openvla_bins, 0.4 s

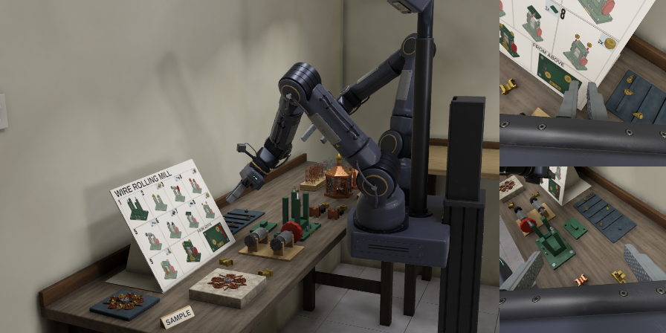R 232 -100 2201, -64 71 -30, -50 -9 86, 110. L -60 102 1921, -67 74 8, -12 -21 97, 12. Camera 670, -2 -98 -22

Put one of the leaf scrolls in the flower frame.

128 128 128 128 128 128 255 126 145 191 128 168 135 27
